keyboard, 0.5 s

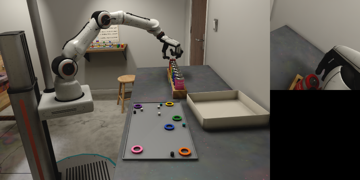R 262 386 1601, 4 100 0, 100 -4 -7, 23, tips 24 36 154, 24 98 156, 9 62 105, -14 57 93, -31 55 84. Base. Camera 517, -2 36 93, 100 6 0

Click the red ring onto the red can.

> f1 x9 thumb 1 2 0 index 1 -4 0
